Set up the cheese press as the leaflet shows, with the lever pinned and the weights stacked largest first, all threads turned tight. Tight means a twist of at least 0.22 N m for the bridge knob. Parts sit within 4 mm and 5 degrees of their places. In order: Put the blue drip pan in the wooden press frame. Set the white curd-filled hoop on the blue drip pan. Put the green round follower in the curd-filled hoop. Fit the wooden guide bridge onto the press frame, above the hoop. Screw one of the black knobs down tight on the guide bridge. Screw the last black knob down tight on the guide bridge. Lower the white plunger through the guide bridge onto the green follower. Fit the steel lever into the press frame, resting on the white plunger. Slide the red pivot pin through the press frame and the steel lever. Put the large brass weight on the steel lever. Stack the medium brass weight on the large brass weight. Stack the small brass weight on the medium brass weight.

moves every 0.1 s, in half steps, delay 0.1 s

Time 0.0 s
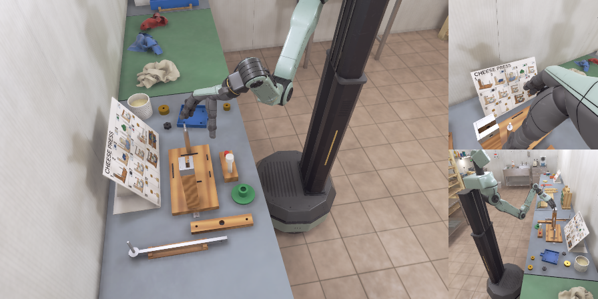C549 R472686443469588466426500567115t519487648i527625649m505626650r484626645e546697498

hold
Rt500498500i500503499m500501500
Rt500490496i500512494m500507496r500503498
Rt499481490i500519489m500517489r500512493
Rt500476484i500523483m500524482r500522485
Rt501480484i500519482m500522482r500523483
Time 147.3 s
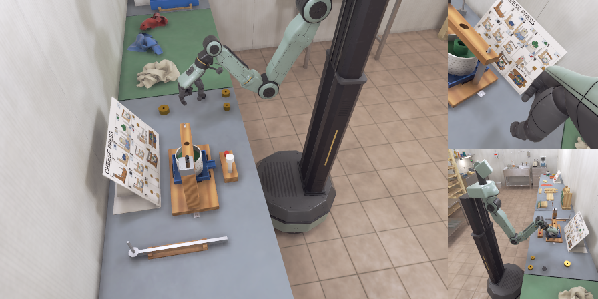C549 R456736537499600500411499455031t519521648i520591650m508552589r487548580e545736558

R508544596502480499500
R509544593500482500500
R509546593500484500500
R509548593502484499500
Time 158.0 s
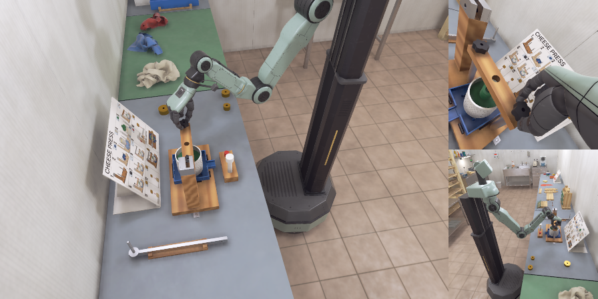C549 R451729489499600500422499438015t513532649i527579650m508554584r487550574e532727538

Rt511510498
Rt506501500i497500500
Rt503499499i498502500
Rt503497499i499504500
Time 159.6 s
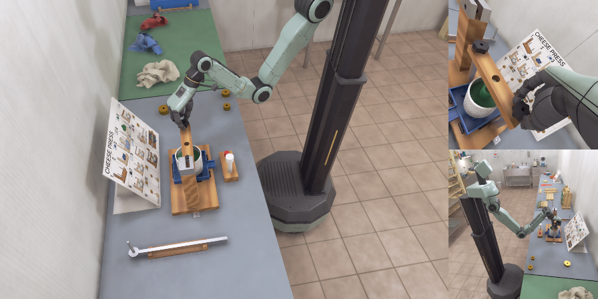C549 R451729489499600500422499438007t503537649i537574650m508554584r487550574e532727538

Rt513505498i491495498
Rt514507498i491495498
Rt514508498i492494498
Rt512510498i493492498
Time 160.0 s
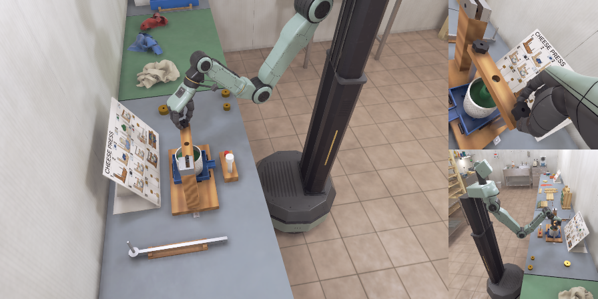C549 R451729489499600500422499438016t513532649i526579650m508554584r487550574e532727538

Rt509510497
Rt505500499i498501500
Rt503497500i500504500
Rt500497500
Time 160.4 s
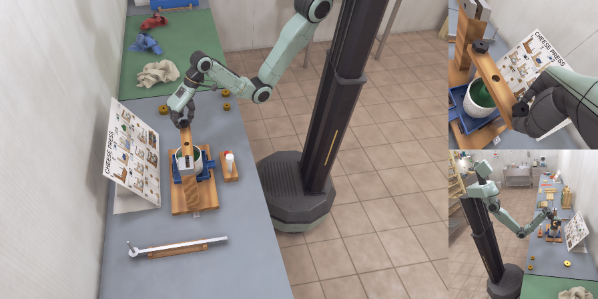C549 R451729489499600500422499438019t521530648i520581650m508554584r487550574e532727538

Rt492499500i506502500
Rt484503500i514497500
Rt480508500i518492500
Rt485510499i514490499
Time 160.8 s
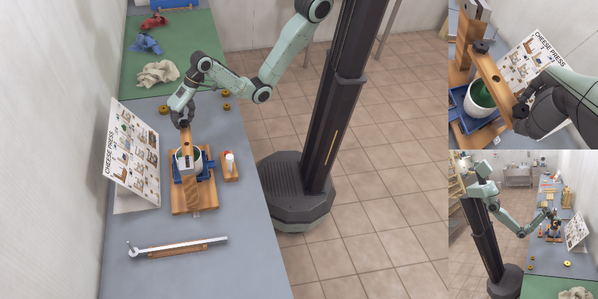C549 R451729489499600500421499438019t510529649i531582651m508554584r487550574e532727538

Rt494511499i505491499
Rt504510500i498491499
Rt508510500i495491498
Rt509507500i495493498
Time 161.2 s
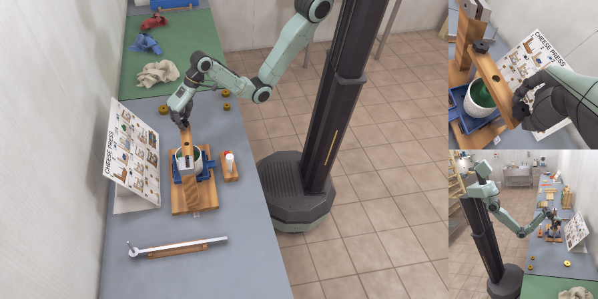C549 R451729489499600500421499438005t501539649i540572650m508554584r487550574e532727538

Rt509506500i495494498
Rt510505499i494495498
Rt511505499i492496498
Rt513505498i491496497
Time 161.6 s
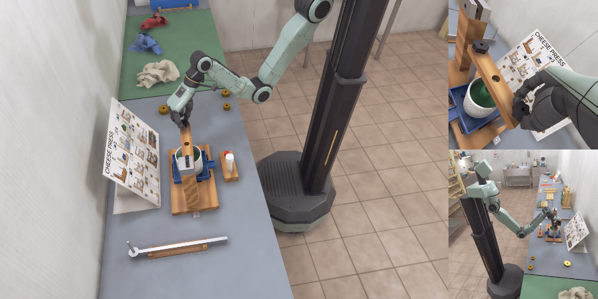C549 R451729489499600500422499438008t504537649i537574650m508554584r487550574e532727538

Rt514506498i491495497
Rt514507498i491494498
Rt513509498i492493498
Rt511510498
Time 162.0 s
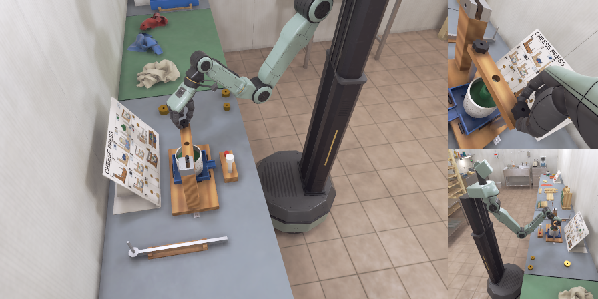C549 R451729489499600500422499438016t517531649i523580650m508554584r487550574e532727538

Rt505501500i497500500
Rt503498499i499503500
Rt502497499i499504500
Rt497498499i503503499
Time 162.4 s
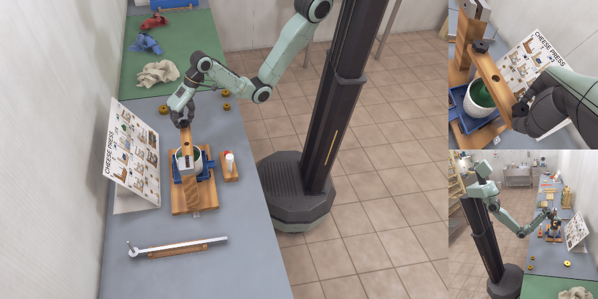C549 R451729489499600500422499438020t522529648i520583650m508554584r487550574e532727538

Rt488501500i512499500
Rt481506500i518494500
Rt481510500i517490500
Rt490510500i509491500
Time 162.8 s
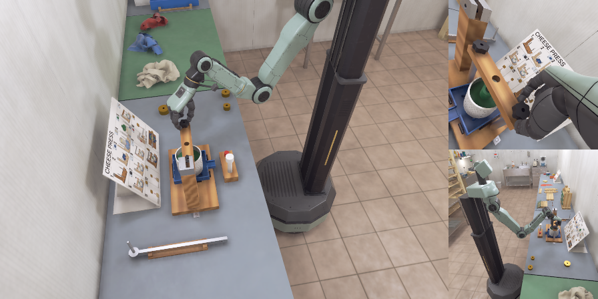C549 R451729489499600500421499438017t506530649i536580650m508554584r487550574e532727538

Rt500511500i500491499
Rt507510499i495490498
Rt508510499i494491498
Rt509506500i495494499
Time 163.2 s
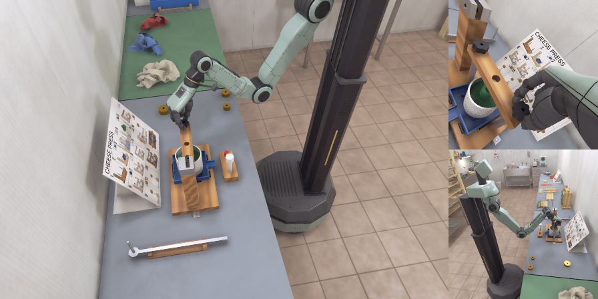C549 R451729489499600500421499438004t501539648i539571650m508554584r487550574e532727538

Rt510505500i494495498
Rt511505499i493496497
Rt512505498i492496497
Rt513506498i491496497
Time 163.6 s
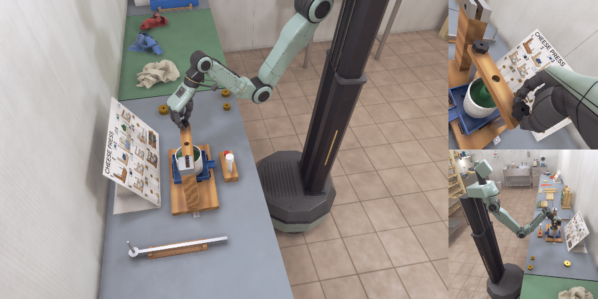C549 R451729489499600500422499438009t505536649i535575650m508554584r487550574e532727538

Rt514507498i491495498
Rt513508498i491493498
Rt512509498i494492498
Rt509510498i497491498
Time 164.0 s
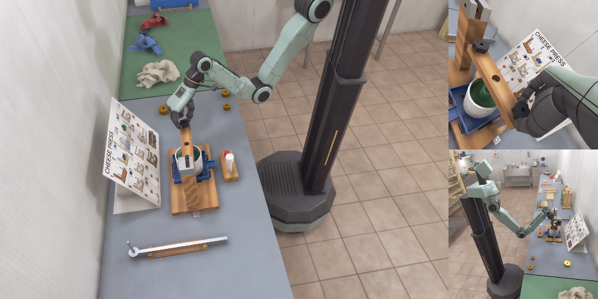C549 R451729489499600500422499438017t517531649i523580650m508554584r487550574e532727538

Rt504499499i498502500
Rt503497499i499504500
Rt500497500i501504500
Rt491499500i508501500
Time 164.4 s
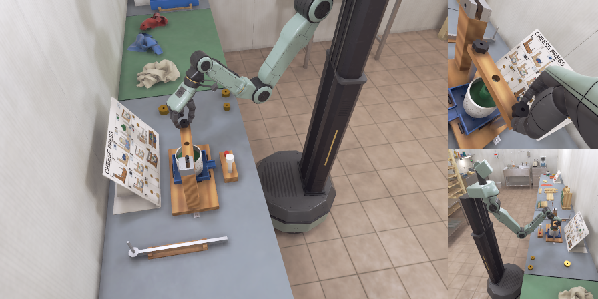C549 R451729489499600500422499438021t522528648i520584650m508554584r487550574e532727538

Rt483504500i516496500
Rt480509500i518491500
Rt486510500i512490500
Rt496511499i503491499
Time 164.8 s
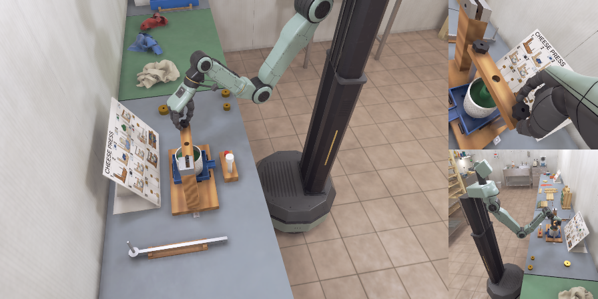C549 R451729489499600500421499438014t502533649i539578650m508554584r487550574e532727538

Rt505510499i497491498
Rt508510500i494491498
R500500500t509507500i495494498
Rt509506500i495495498
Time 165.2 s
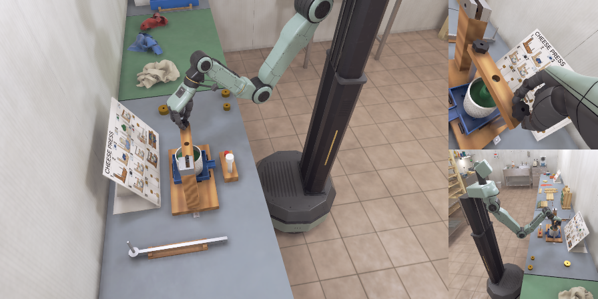C549 R451729489499600500421499438005t501539649i539572650m508554584r487550574e532727538

Rt510505499i494495498
Rt511505499i492496498
Rt513505499i491496498
Rt514506498i491495497
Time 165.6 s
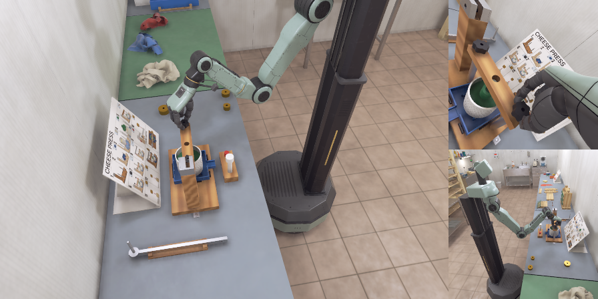C549 R451729489499600500422499438012t507534649i532577650m508554584r487550574e532727538

Rt514507498i491494498
Rt513509498i493492498
Rt511510497i496491498
Rt505500499i497500500
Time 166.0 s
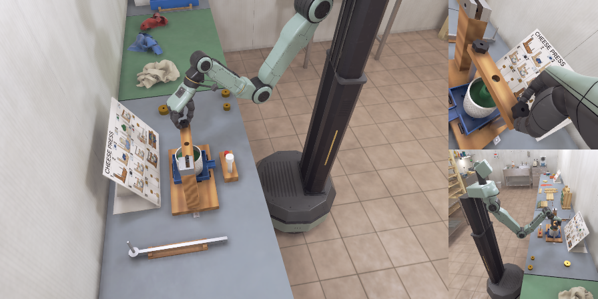C549 R451729489499600500421499438017t519531649i521581650m508554584r487550574e532727538

Rt503497499i498503499
Rt501497500i499504500
Rt495498500i505502500
Rt485502500i513498500
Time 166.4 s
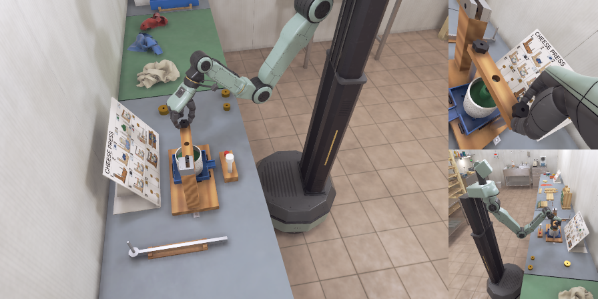C549 R451729489499600500422499438021t522528648i520584650m508554584r487550574e532727538

Rt480507500i518493500
Rt483510500i516491500
Rt492511499i507491499
Rt502510499i499491498
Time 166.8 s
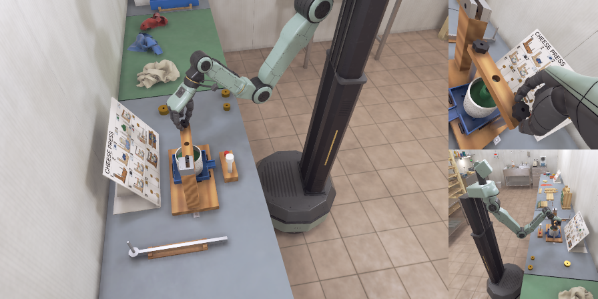C549 R451729489499600500421499438011t500535649i541576650m508554584r487550574e532727538

Rt507510499i494490498
Rt509507500
Rt509506500
Rt510505500i494495498
